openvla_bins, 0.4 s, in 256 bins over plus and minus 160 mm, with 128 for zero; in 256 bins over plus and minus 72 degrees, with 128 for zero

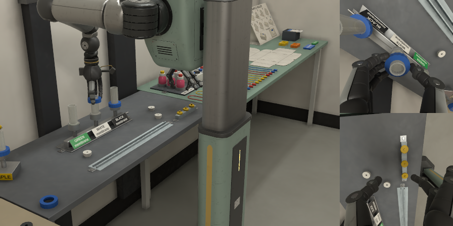R 47 -129 2094, 2 93 36, 84 18 -52, 66, tips 0 -43 145, 23 103 129, 0 41 146, -23 102 129. L -323 -67 1877, 1 93 38, 3 38 -92, 51, tips 0 37 145, 23 -24 146, 0 -31 147, -23 -23 146. Base. Camera 806, -1 -93 -38

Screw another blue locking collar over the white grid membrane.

128 128 128 128 128 128 133 128 128 128 128 128 128 128 128 128 128 128 128 128 158 140 128 128 128 73 128 128 128 128 128 128 128 128 128 128 128 128 128 128 128
